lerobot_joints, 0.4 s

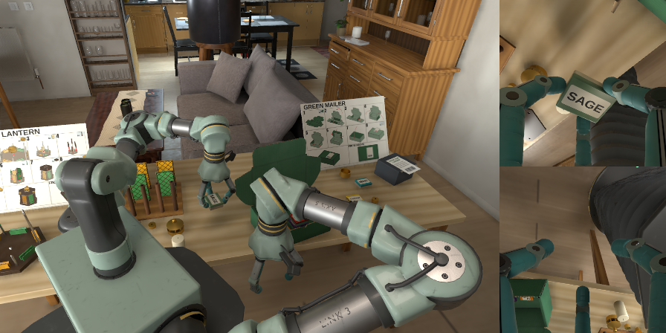R joints 119 33 -88 135 -93 103 118, 298 -114 997, 0 0 -100, -66 75 0, 73, tips 0 -45 146, 38 22 146, -39 22 147. L joints 104 46 -84 119 -117 129 -19, 394 213 968, -6 5 -100, 66 -75 -8, 49, tips 0 34 146, 28 -14 146, -28 -16 146. Torso joints 262. Base. Camera -61 -410 1605, 58 59 -56, 72 -70 1
{"right_j1.pos": 119.1, "right_j2.pos": 33.2, "right_j3.pos": -88.5, "right_j4.pos": 135.2, "right_j5.pos": -92.7, "right_j6.pos": 102.9, "right_j7.pos": 117.7, "right_grip.pos": 51, "right_thumb_x.pos": 0.0, "right_thumb_y.pos": -44.6, "right_thumb_z.pos": 146.1, "right_index_x.pos": 38.2, "right_index_y.pos": 22.1, "right_index_z.pos": 146.4, "right_middle_x.pos": -38.7, "right_middle_y.pos": 22.3, "right_middle_z.pos": 146.6, "left_j1.pos": 103.5, "left_j2.pos": 45.9, "left_j3.pos": -83.8, "left_j4.pos": 119.4, "left_j5.pos": -117.3, "left_j6.pos": 128.5, "left_j7.pos": -18.6, "left_grip.pos": 34, "left_thumb_x.pos": 0.0, "left_thumb_y.pos": 33.9, "left_thumb_z.pos": 146.1, "left_index_x.pos": 27.6, "left_index_y.pos": -13.6, "left_index_z.pos": 146.0, "left_middle_x.pos": -28.4, "left_middle_y.pos": -15.6, "left_middle_z.pos": 145.9, "t1.pos": 261.6, "forward.pos": 0.0, "left.pos": 0.0, "turn_left.pos": 0.0}

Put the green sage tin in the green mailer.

{"right_j1.pos": 119.1, "right_j2.pos": 33.2, "right_j3.pos": -88.5, "right_j4.pos": 135.2, "right_j5.pos": -92.7, "right_j6.pos": 102.9, "right_j7.pos": 117.7, "right_grip.pos": 52, "right_thumb_x.pos": 0.0, "right_thumb_y.pos": -44.3, "right_thumb_z.pos": 146.1, "right_index_x.pos": 37.8, "right_index_y.pos": 21.7, "right_index_z.pos": 146.5, "right_middle_x.pos": -39.1, "right_middle_y.pos": 22.4, "right_middle_z.pos": 146.7, "left_j1.pos": 99.5, "left_j2.pos": 28.9, "left_j3.pos": -83.7, "left_j4.pos": 110.7, "left_j5.pos": -119.1, "left_j6.pos": 124.8, "left_j7.pos": -10.2, "left_grip.pos": 24, "left_thumb_x.pos": 0.0, "left_thumb_y.pos": 24.7, "left_thumb_z.pos": 143.3, "left_index_x.pos": 24.6, "left_index_y.pos": -11.6, "left_index_z.pos": 145.0, "left_middle_x.pos": -21.9, "left_middle_y.pos": -7.2, "left_middle_z.pos": 142.9, "t1.pos": 261.6, "forward.pos": -0.1, "left.pos": 0.1, "turn_left.pos": 0.0}
